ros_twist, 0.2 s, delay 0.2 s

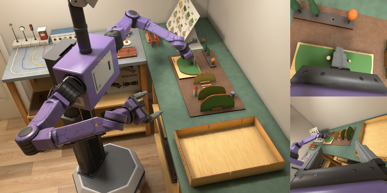R 479 -212 1225, 32 90 -30, 81 -42 -40, 94. L 467 579 897, 50 29 -82, 51 -86 0, 0. Base. Camera 831 -1015 2053, -32 67 -67, 92 38 -6

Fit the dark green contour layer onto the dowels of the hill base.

right_twist: {linear: {x: 0.000, y: 0.000, z: 0.000}, angular: {x: 0.00, y: 0.00, z: 0.00}}
right_gripper: {position: 0.094}
left_twist: {linear: {x: 0.000, y: 0.000, z: 0.100}, angular: {x: 0.00, y: 0.00, z: 0.00}}
left_gripper: {position: 0.000}
cmd_vel: {linear: {x: 0.000, y: 0.000}, angular: {z: 0.00}}
